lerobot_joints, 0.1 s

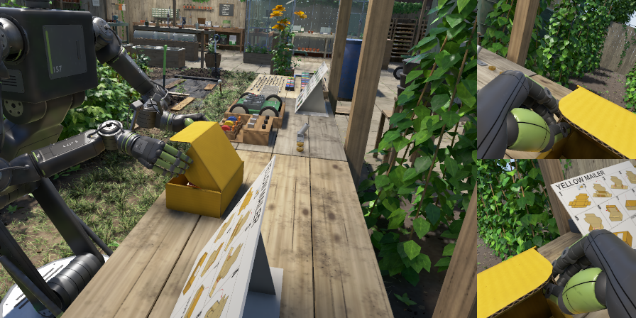R joints 11 22 -45 114 -47 -65 125, 516 -106 147, 81 37 -46, 54 -77 33, 0, tips 18 40 124, 20 59 126, 4 51 125, -12 53 121, -27 50 110. L joints 30 33 -70 115 -40 -85 142, 510 115 147, 83 -33 -46, -50 -80 -32, 0, tips 18 -42 125, 21 -61 127, 4 -52 124, -12 -55 121, -28 -51 109. Torso joints 444. Base. Camera 865 -929 514, -23 90 -37, 96 26 5
{"right_j1.pos": 11.3, "right_j2.pos": 21.5, "right_j3.pos": -44.8, "right_j4.pos": 114.0, "right_j5.pos": -47.2, "right_j6.pos": -65.4, "right_j7.pos": 124.5, "right_grip.pos": 0, "right_thumb_x.pos": 18.1, "right_thumb_y.pos": 40.1, "right_thumb_z.pos": 123.9, "right_index_x.pos": 20.5, "right_index_y.pos": 59.0, "right_index_z.pos": 126.2, "right_middle_x.pos": 3.8, "right_middle_y.pos": 50.9, "right_middle_z.pos": 124.6, "right_ring_x.pos": -12.1, "right_ring_y.pos": 52.8, "right_ring_z.pos": 120.6, "right_little_x.pos": -27.2, "right_little_y.pos": 49.8, "right_little_z.pos": 109.6, "left_j1.pos": 30.4, "left_j2.pos": 32.7, "left_j3.pos": -69.7, "left_j4.pos": 114.6, "left_j5.pos": -40.0, "left_j6.pos": -84.6, "left_j7.pos": 142.4, "left_grip.pos": 0, "left_thumb_x.pos": 18.5, "left_thumb_y.pos": -41.5, "left_thumb_z.pos": 124.5, "left_index_x.pos": 21.2, "left_index_y.pos": -60.9, "left_index_z.pos": 126.6, "left_middle_x.pos": 4.2, "left_middle_y.pos": -52.1, "left_middle_z.pos": 123.8, "left_ring_x.pos": -11.9, "left_ring_y.pos": -55.0, "left_ring_z.pos": 120.8, "left_little_x.pos": -27.8, "left_little_y.pos": -50.9, "left_little_z.pos": 109.2, "t1.pos": 443.7, "forward.pos": 0.0, "left.pos": 0.0, "turn_left.pos": 0.0}

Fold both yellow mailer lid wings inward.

{"right_j1.pos": 7.6, "right_j2.pos": 23.9, "right_j3.pos": -46.5, "right_j4.pos": 108.5, "right_j5.pos": -60.6, "right_j6.pos": -57.0, "right_j7.pos": 137.0, "right_grip.pos": 0, "right_thumb_x.pos": 13.7, "right_thumb_y.pos": 48.5, "right_thumb_z.pos": 120.9, "right_index_x.pos": 20.0, "right_index_y.pos": 48.2, "right_index_z.pos": 122.6, "right_middle_x.pos": 4.0, "right_middle_y.pos": 48.7, "right_middle_z.pos": 123.5, "right_ring_x.pos": -12.1, "right_ring_y.pos": 52.8, "right_ring_z.pos": 120.6, "right_little_x.pos": -27.6, "right_little_y.pos": 50.2, "right_little_z.pos": 109.6, "left_j1.pos": 28.2, "left_j2.pos": 34.6, "left_j3.pos": -74.5, "left_j4.pos": 109.8, "left_j5.pos": -51.1, "left_j6.pos": -79.8, "left_j7.pos": 151.0, "left_grip.pos": 0, "left_thumb_x.pos": 14.5, "left_thumb_y.pos": -51.5, "left_thumb_z.pos": 121.5, "left_index_x.pos": 20.6, "left_index_y.pos": -48.8, "left_index_z.pos": 123.7, "left_middle_x.pos": 4.3, "left_middle_y.pos": -50.9, "left_middle_z.pos": 123.6, "left_ring_x.pos": -12.6, "left_ring_y.pos": -54.3, "left_ring_z.pos": 121.1, "left_little_x.pos": -27.8, "left_little_y.pos": -50.8, "left_little_z.pos": 109.2, "t1.pos": 444.0, "forward.pos": 0.3, "left.pos": 0.0, "turn_left.pos": 0.0}
